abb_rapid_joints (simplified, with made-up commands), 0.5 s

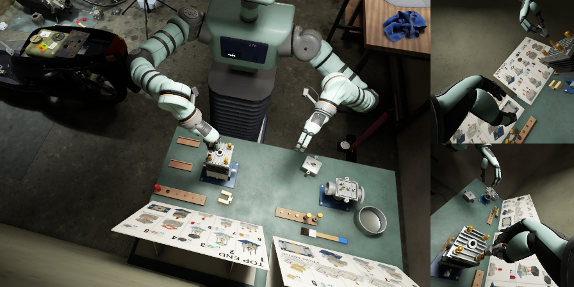R joints 104 41 -55 70 128 -91 11, 592 -14 273, 1 0 -100, 34 94 0, 2, tips 13 30 104, 20 47 105, 5 44 105. L joints 39 64 7 132 85 -93 61, 508 260 242, 41 -13 -90, -86 26 -43, 37, tips 12 -14 105, 17 -64 105, 4 -64 106. Torso joints 182. Base. Camera 933 93 969, -45 -12 -89, -24 97 -1
T_ROB_R: MoveAbsJ [104.3,41.4,-55.0,70.4,128.3,-90.9,10.7], v10, fine, tool0;
T_ROB_R: g_MoveTo 2.4;
T_ROB_R: Set_thumb [13.3,30.5,104.2];
T_ROB_R: Set_index [19.9,46.5,105.0];
T_ROB_R: Set_middle [5.3,44.4,105.0];
T_ROB_L: MoveAbsJ [39.3,64.5,6.7,131.8,85.2,-93.1,60.6], v10, fine, tool0;
T_ROB_L: g_MoveTo 37.2;
T_ROB_L: Set_thumb [12.5,-14.3,104.8];
T_ROB_L: Set_index [17.2,-64.1,105.5];
T_ROB_L: Set_middle [3.6,-64.2,105.5];
Set_torso [181.5];
Set_base [0.0,0.0,0.0];

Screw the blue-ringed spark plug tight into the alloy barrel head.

T_ROB_R: MoveAbsJ [100.2,38.3,-53.5,73.6,129.4,-90.5,4.0], v100, fine, tool0;
T_ROB_R: g_MoveTo 0.0;
T_ROB_R: Set_thumb [12.8,42.5,100.2];
T_ROB_R: Set_index [18.6,40.8,102.8];
T_ROB_R: Set_middle [4.7,37.8,101.5];
T_ROB_L: MoveAbsJ [39.2,64.5,6.7,131.8,85.2,-93.1,60.6], v10, fine, tool0;
T_ROB_L: g_MoveTo 37.1;
T_ROB_L: Set_thumb [12.3,-14.3,104.8];
T_ROB_L: Set_index [17.2,-64.2,105.4];
T_ROB_L: Set_middle [3.6,-64.3,105.5];
